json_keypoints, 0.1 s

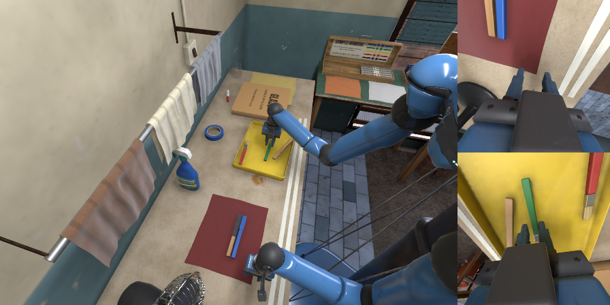R 476 -479 899, -1 0 -100, 100 -9 -1, 22. L 438 186 897, 17 0 -98, -98 3 -17, 40. Base. Camera 449 448 1845, 18 -64 -75, -97 -26 -1
{"right": {"points": [476.5, -478.7, 1018.6, 454.7, -477.3, 898.7, 496.5, -480.9, 898.4]}, "left": {"points": [416.9, 186.3, 1014.8, 408.0, 187.0, 891.5, 467.2, 185.4, 901.8]}, "base": [0.0, 0.0, 0.000]}

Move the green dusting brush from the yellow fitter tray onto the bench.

{"right": {"points": [475.2, -483.7, 1010.2, 450.4, -482.0, 890.2, 500.3, -486.3, 890.2]}, "left": {"points": [416.9, 186.3, 1014.8, 408.0, 186.9, 891.5, 467.2, 185.3, 901.8]}, "base": [0.2, -0.1, 0.000]}
